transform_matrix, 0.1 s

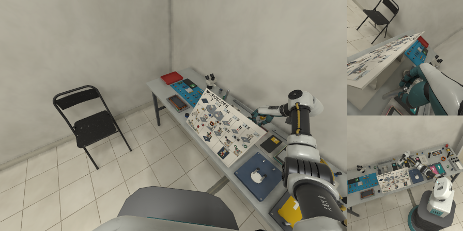R 552 -421 214, 1 0 -100, 65 76 1, 12, tips 15 32 124, 24 58 126, 6 60 125, -10 43 56, -22 42 51. Base. Camera 70 3 783, 65 7 -76, 10 -99 0
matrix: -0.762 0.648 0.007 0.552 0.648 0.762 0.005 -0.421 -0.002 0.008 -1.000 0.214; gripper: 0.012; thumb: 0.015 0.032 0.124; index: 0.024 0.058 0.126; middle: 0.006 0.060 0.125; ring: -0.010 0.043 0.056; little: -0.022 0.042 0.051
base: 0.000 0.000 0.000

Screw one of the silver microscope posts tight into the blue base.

matrix: -0.762 0.648 0.008 0.552 0.648 0.761 0.005 -0.421 -0.003 0.009 -1.000 0.215; gripper: 0.000; thumb: 0.017 0.045 0.120; index: 0.022 0.051 0.123; middle: 0.006 0.054 0.123
base: -0.029 -0.028 0.034
